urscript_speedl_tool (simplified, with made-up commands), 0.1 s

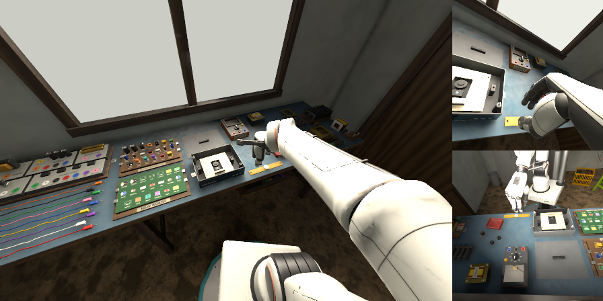R 144 520 457, -2 100 1, 12 -1 99, 29, tips 21 41 176, 33 92 178, 9 92 177, -14 57 93, -30 55 84. Base. Head 4 45. Camera 606, 0 71 70, 100 0 0

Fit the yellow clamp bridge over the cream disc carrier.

speedl(in_tool([-0.076, 0.024, 0.018, -0.03, -0.03, -0.55]), a=5)
rq_move(197)
set_thumb([0.000, 0.000, 0.000])
set_index([0.000, 0.000, 0.000])
set_middle([0.000, 0.000, 0.000])
set_ring([0.000, 0.000, 0.000])
set_little([0.000, 0.000, 0.000])
set_base([0.000, 0.000, 0.00])
set_head([0.00, 0.00])
